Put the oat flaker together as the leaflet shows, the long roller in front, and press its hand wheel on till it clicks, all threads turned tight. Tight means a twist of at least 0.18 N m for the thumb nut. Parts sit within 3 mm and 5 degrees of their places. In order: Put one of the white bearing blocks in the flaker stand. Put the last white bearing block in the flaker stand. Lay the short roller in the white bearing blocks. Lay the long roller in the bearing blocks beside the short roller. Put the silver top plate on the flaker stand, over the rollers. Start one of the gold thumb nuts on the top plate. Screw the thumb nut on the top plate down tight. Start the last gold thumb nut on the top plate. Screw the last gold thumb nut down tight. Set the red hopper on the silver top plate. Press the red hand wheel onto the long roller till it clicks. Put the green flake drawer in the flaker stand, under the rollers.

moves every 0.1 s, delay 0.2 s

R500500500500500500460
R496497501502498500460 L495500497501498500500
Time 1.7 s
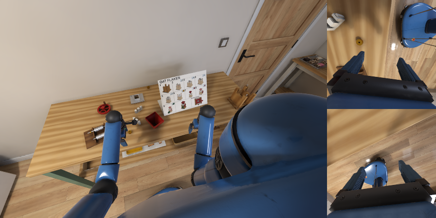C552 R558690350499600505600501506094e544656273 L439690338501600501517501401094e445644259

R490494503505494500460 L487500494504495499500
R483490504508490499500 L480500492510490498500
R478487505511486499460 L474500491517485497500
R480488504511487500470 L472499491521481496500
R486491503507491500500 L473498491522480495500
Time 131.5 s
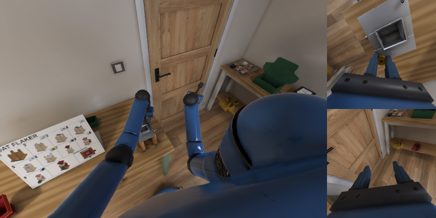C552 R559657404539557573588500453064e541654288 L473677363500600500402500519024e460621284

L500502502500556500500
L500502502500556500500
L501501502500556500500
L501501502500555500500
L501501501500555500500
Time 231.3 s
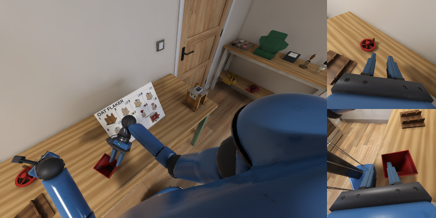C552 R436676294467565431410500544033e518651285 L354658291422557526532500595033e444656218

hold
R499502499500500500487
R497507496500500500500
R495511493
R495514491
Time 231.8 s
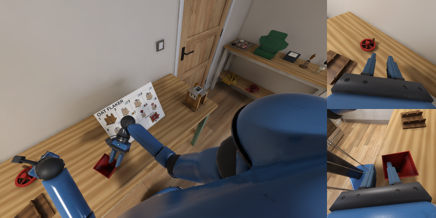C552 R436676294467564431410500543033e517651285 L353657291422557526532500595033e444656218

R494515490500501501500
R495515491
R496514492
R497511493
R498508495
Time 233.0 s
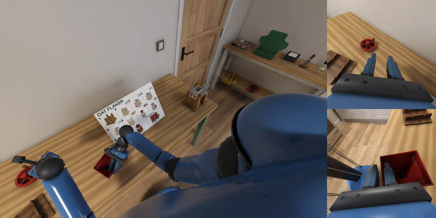C552 R432687287466564431410500544020e517651282 L353657291422557526532500595033e444656218

hold
hold
R500493500
R501483500
R503475503
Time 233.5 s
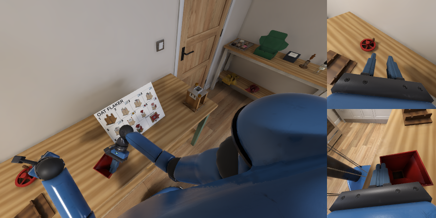C552 R432686287466564431410500544002e517651282 L353657291422557526532500595033e444656218

R507471508500502501500
R516473519501507503500
R527480531503513505500
R532484538504519507500
R532485540504524509500
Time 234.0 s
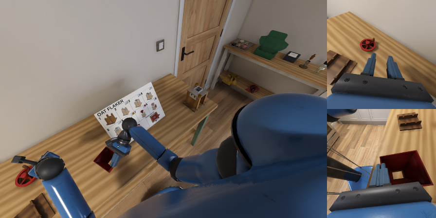C552 R437674293459564435414496551002e520652282 L353658291422557526532500595033e444656218

R531486540503528510500
R530486540503529510500
R529485540502529509500
R530485541501530509500
R532485543501530509500
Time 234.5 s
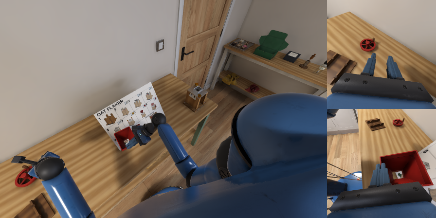C552 R454666316425557468450481584002e538656271 L353657291422557526532500595033e444656218

R534485544501530509500
R536485545502529509500
R537484545502527508500
R538484545502525507500
R539485545503524505500
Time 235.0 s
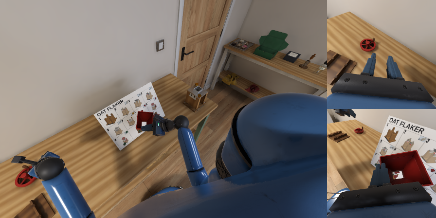C552 R473657339411544516505475597002e545656257 L353657291422557526532500595033e444656218

R539485544504522503500
R539486543504519500500
R540486543504517498500
R540486543504515495500
R540487542502513493500
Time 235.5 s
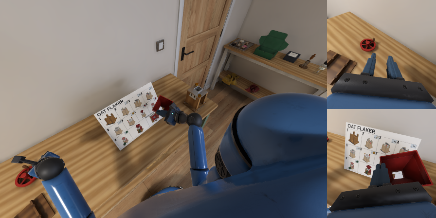C552 R494649363423537552543471585002e543656257 L353657291422557526532500595033e444656218

R540487541500511491500
R540488541498510490500
R540488540496508490500
R540488538493507490500
R541488537490506490500
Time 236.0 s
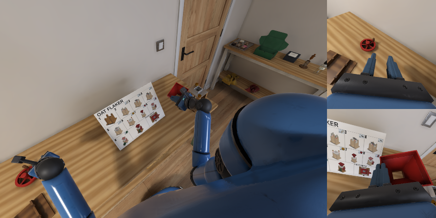C552 R516643385442547566556464575002e543656275 L353657291422557526532500595033e444656218

R541490536486506491500
R541491535483506492500
R541492533479506494500
R542493530476506495500
R544496527479508497500
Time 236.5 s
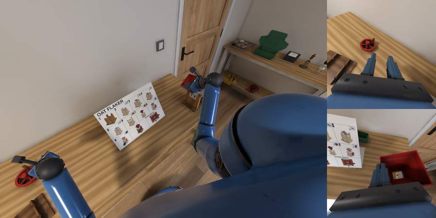C552 R538637406458572556559475577002e550646307 L353657291422557526532500595033e444656218

R546498525485510499500
R545504518490511500500
R542510511493511500500
R532511506496508501500
R520507503499505500500
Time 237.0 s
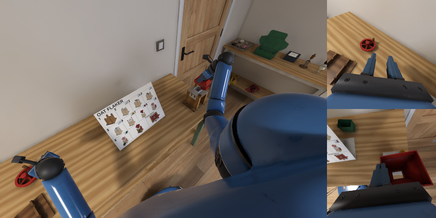C552 R562638419467587535571498570002e561626330 L353657291422557526532500595033e444656218

R509503502
R503501500500501500500
hold
hold
hold
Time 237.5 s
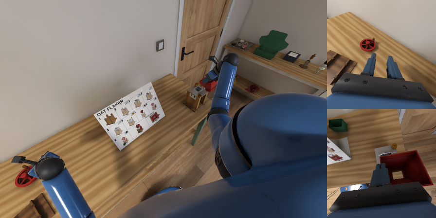C552 R570641420468588535576501565002e565623331 L353657291422557526532500595033e444656218

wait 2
R492499502505500502500
R484498505510499505500
R477498508515499510500
R473497509518500514500
R477498506515500513500
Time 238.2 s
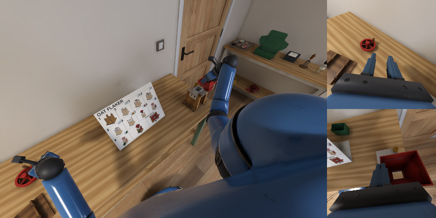C552 R566641422463582544575498566002e564628327 L353657291422557526532500595033e444656218

R484500504511500510500
R491504502
R496508501
R499508500
R500507500
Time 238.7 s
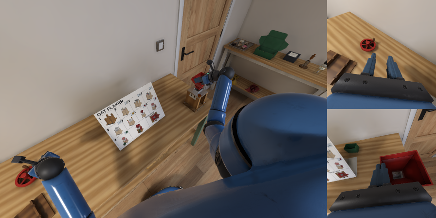C552 R556641425450564558575499566002e562635321 L353657291422557526532500595033e444656218

R500505499
R500504499
hold
hold
hold
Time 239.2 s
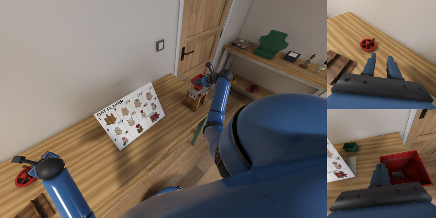C552 R556645425450565558575499566002e561636320 L353657291422557526532500595033e444656218

R500503500
R500507500
R500508500
R500505500501500500500
R500502500
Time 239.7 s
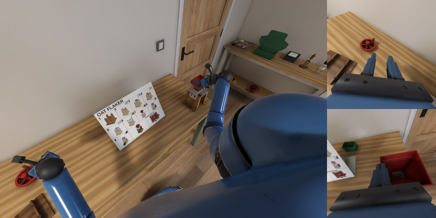C552 R556648425450565558575499566002e561636319 L353657291422557526532500595033e444656218

R500500499
hold
hold
R500501500499500500515 L500500500500500500507
hold
R500501500500500500500
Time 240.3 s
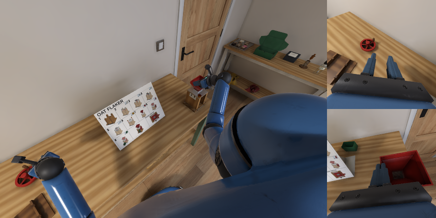C552 R556649425450564559575498566002e561637319 L353657291422557526532500595033e444656218

hold
hold
R500499500
R500498499 L499500499501499500500
R503493496 L494504497505496498500
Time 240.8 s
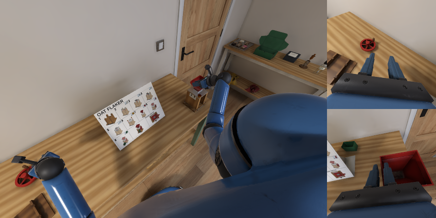C552 R556649425450564558575499566017e561637319 L353657291422557526532500595040e444656218

R506487492 L488508496511492496500
R509480489 L486508496519487493500
R511477487 L487507496526483491500
R509481490 L489506497529481490500
R506489493 L491506498529481489500
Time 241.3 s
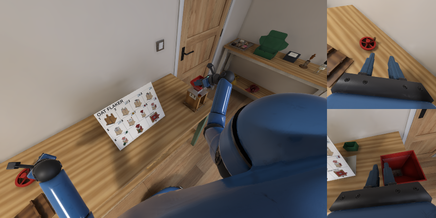C552 R558644422450564558575498566017e562637318 L349660290423558527520482596040e443656218

R502495497 L491506498529482489500
L491506498529482488500
L491506498529481488500
L491506498528481488500
L491506498528482487500
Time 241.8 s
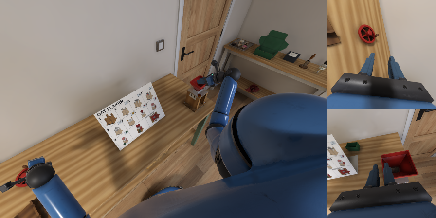C552 R561638419450564558575499566017e564636318 L343664288425557532480434572040e442656218

L492505498528482486500
L492505497528482486500
L491506497528481486500
L491506498527481486500
L492506498527482485500
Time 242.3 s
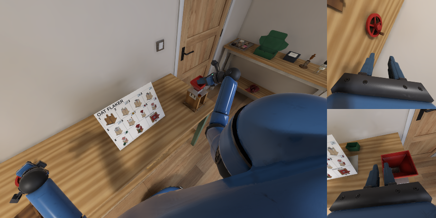C552 R561638419450564558575499566017e564636318 L339667287427558537444419516040e441656218

L492505498527482485500
L491505498527481485500
L492505498527481484500
L492505498526482484500
L491506498526482484500
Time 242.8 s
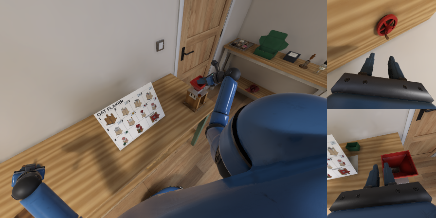C552 R561638419450564558575499566017e564636318 L334670286429557541429445455040e439656218

L491506497526482483500
L492506497526482482500
L492505498526481482500
L492505498525481482500
L492505498525482482500
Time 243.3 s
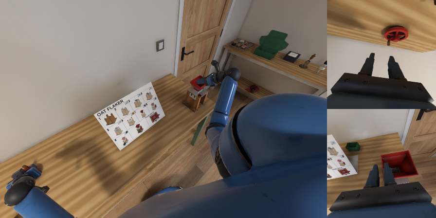C552 R561638419450564558575499566017e564636318 L329674285432558546443500418040e437656219

L492505498525482482500
L492505498524482481500
L492506497524482480500
L492505498524481480500
L492505498524481480500
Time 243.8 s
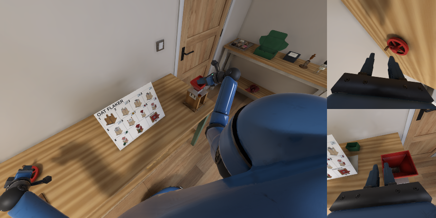C552 R561638419450564558575499566017e564636318 L325677284436558550484554417040e433655220

L492506498523482480500
L492505498523482480500
L492505498523482479500
L492506498523482479500
L492505497522481479500
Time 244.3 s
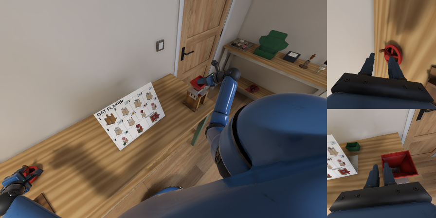C552 R561638419450564558575499566017e564636318 L320680283439557555534581453040e429654220

L492505497522481478500
L492505498522482477500
L492505498521482477500
L492505498521482477500
L492506498521482477500
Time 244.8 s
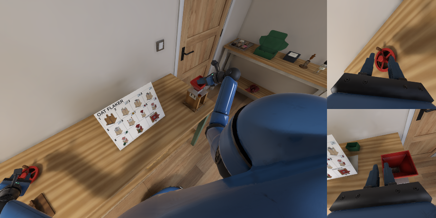C552 R561638419450564558575499566017e564636318 L315683282443557559574567507040e424653221

L491506497520482477500
L491506497518483478500
L490507497516484480500
L489507497512488486500
L491506497507492492500
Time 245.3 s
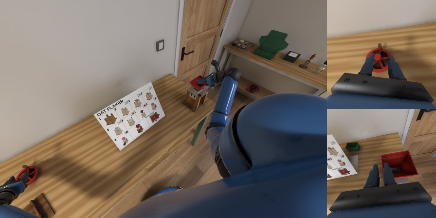C552 R561638419450564558575499566017e564636318 L311686280448557563583519552040e418651221

L495503498503496496500
hold
hold
L500499500
hold
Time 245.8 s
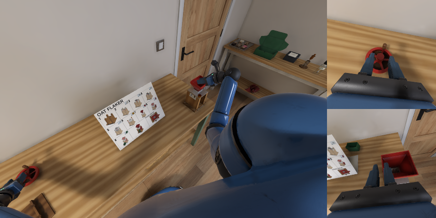C552 R561638419450564558575499566017e564636318 L307689279448557563577499564040e414650221

hold
hold
L501500501
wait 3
L497505503500499500500
L494510506500498500500
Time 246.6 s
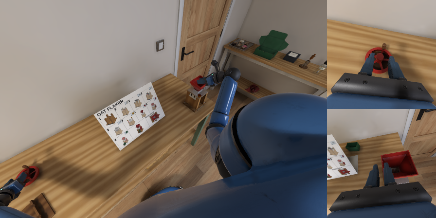C552 R561638419450564558575499566017e564636318 L307689280448557563577500564040e414650221

L493514509500497500500
L493515509
L493515508499499500500
L493513507
L495511506
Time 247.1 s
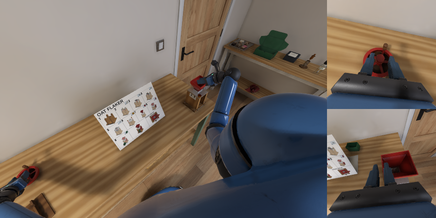C552 R561638419450564558575499566017e564636318 L304695283446557562575500566040e411648224

L496508504
hold
hold
L500500500
hold
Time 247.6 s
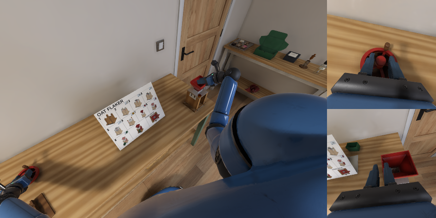C552 R561638419450564558575499566017e564636318 L301700286446558561575500566040e407645226

hold
L500499500500500501473
hold
hold
hold
hold
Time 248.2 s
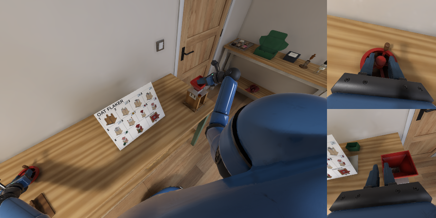C552 R561638419450564558575499566017e564636318 L301700286445557561575501566027e407646226

hold
L500499500
L500492500
L500483500
L502474499
L507470496500500501500
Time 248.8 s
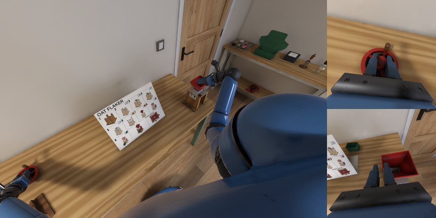C552 R561638419450564558575499566017e564636318 L302697286445557561575501566026e408646226

L519475489494501506500
L530482483488503512500
L538487479483503516500
L541489477480503518500
L542490475477503517500
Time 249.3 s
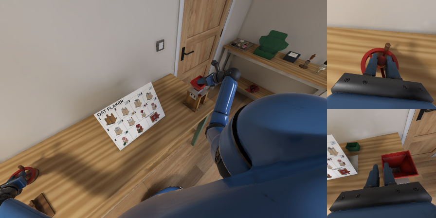C552 R561638419450564558575499566017e564636318 L311685280440558555575518563026e419651222

L542491475476503516500
L541491476475504514500
L540492477475504512500
L536493479478503510500
L531494482482502507500
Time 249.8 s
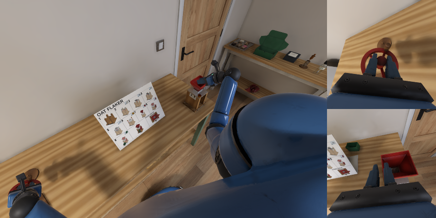C552 R561638419450564558575499566017e564636318 L334680267425558533566563540026e446657213

L522495488489502504500
L513497494
L505499497499500500500
L501500499499500500500
hold
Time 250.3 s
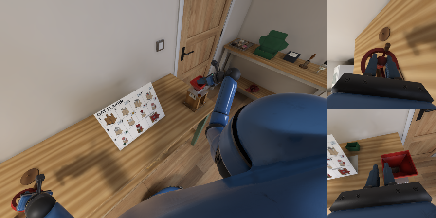C552 R561638419450564558575499566017e564636318 L347677260421557522561576523026e459656205

hold
hold
B500498500
B500496500
B500493500
B500489500
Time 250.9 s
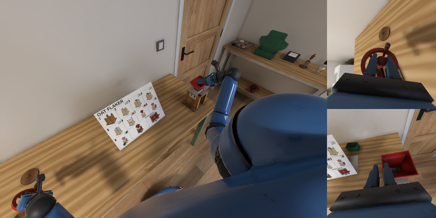C552 R561638419450564558575498566017e564636319 L347678260421557522561576522026e460656205

B500486500
B500484500
B500481500
B500478500
B500475500
